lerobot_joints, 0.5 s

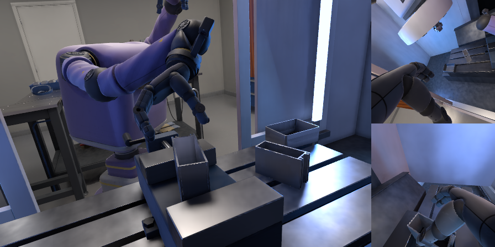R joints 84 36 -41 49 -2 -108 137, 630 -599 218, 48 -48 -74, -76 -65 -7, 73, tips 17 -3 106, 26 86 107, 7 86 107. L joints 142 -5 -73 72 -88 108 -102, 406 -79 460, 0 0 -100, -100 0 0, 83, tips 17 11 104, 26 -92 107, 7 -92 107. Torso joints 301. Camera 786 -907 336, -39 86 -33, 92 38 -11
{"right_j1.pos": 84.4, "right_j2.pos": 35.9, "right_j3.pos": -40.9, "right_j4.pos": 49.2, "right_j5.pos": -1.6, "right_j6.pos": -108.2, "right_j7.pos": 136.9, "right_grip.pos": 89, "right_thumb_x.pos": 17.1, "right_thumb_y.pos": -3.4, "right_thumb_z.pos": 106.0, "right_index_x.pos": 26.3, "right_index_y.pos": 85.6, "right_index_z.pos": 106.6, "right_middle_x.pos": 7.2, "right_middle_y.pos": 85.7, "right_middle_z.pos": 106.6, "left_j1.pos": 141.6, "left_j2.pos": -4.6, "left_j3.pos": -73.2, "left_j4.pos": 72.2, "left_j5.pos": -88.4, "left_j6.pos": 107.5, "left_j7.pos": -102.0, "left_grip.pos": 100, "left_thumb_x.pos": 16.7, "left_thumb_y.pos": 10.8, "left_thumb_z.pos": 104.2, "left_index_x.pos": 26.3, "left_index_y.pos": -91.8, "left_index_z.pos": 106.6, "left_middle_x.pos": 7.2, "left_middle_y.pos": -91.8, "left_middle_z.pos": 106.6, "t1.pos": 301.1}

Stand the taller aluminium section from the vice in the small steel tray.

{"right_j1.pos": 88.2, "right_j2.pos": 31.2, "right_j3.pos": -40.5, "right_j4.pos": 37.8, "right_j5.pos": -3.2, "right_j6.pos": -105.0, "right_j7.pos": 141.2, "right_grip.pos": 91, "right_thumb_x.pos": 17.1, "right_thumb_y.pos": -5.3, "right_thumb_z.pos": 106.2, "right_index_x.pos": 26.3, "right_index_y.pos": 85.5, "right_index_z.pos": 106.6, "right_middle_x.pos": 7.2, "right_middle_y.pos": 85.5, "right_middle_z.pos": 106.6, "left_j1.pos": 141.6, "left_j2.pos": -4.7, "left_j3.pos": -73.2, "left_j4.pos": 72.1, "left_j5.pos": -88.4, "left_j6.pos": 107.6, "left_j7.pos": -102.0, "left_grip.pos": 100, "left_thumb_x.pos": 16.7, "left_thumb_y.pos": 10.8, "left_thumb_z.pos": 104.2, "left_index_x.pos": 26.3, "left_index_y.pos": -91.8, "left_index_z.pos": 106.6, "left_middle_x.pos": 7.2, "left_middle_y.pos": -91.8, "left_middle_z.pos": 106.6, "t1.pos": 301.1}
